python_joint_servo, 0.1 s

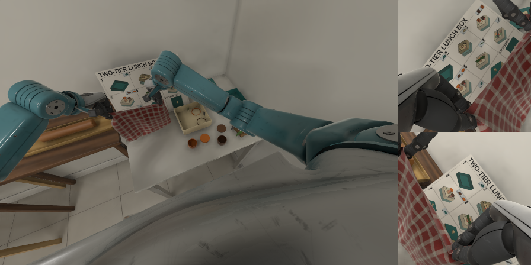R joints 50 9 -44 94 21 -85 28, 540 -24 1012, 2 1 -100, 94 35 2, 0, tips 15 41 125, 21 49 125, 5 48 125. L joints 56 39 -53 103 44 -72 31, 541 169 1013, 2 0 -100, -94 34 -2, 0, tips 14 -40 125, 22 -49 125, 2 -48 126. Torso joints 388. Base. Head -23 59. Camera 104 -26 1428, 47 -20 -86, -39 -92 0
right.servo_j([0.865, 0.154, -0.774, 1.633, 0.373, -1.487, 0.493])
right.gripper.move(0.000)
right.move_thumb(0.015, 0.041, 0.125)
right.move_index(0.021, 0.049, 0.125)
right.move_middle(0.005, 0.048, 0.125)
left.servo_j([0.974, 0.685, -0.933, 1.793, 0.765, -1.254, 0.545])
left.gripper.move(0.000)
left.move_thumb(0.014, -0.040, 0.125)
left.move_index(0.022, -0.049, 0.125)
left.move_middle(0.002, -0.048, 0.126)
torso.move(0.388)
base.move(0.000, 0.000, 0.000)
head.move(-0.400, 1.037)

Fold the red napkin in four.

right.servo_j([0.813, 0.220, -0.832, 1.834, 0.360, -1.562, 0.599])
right.move_thumb(0.018, 0.069, 0.112)
right.move_index(0.019, 0.029, 0.116)
right.move_middle(0.005, 0.039, 0.120)
left.servo_j([0.900, 0.774, -0.920, 1.998, 0.722, -1.288, 0.649])
left.move_thumb(0.019, -0.069, 0.112)
left.move_index(0.019, -0.031, 0.117)
left.move_middle(0.005, -0.039, 0.120)
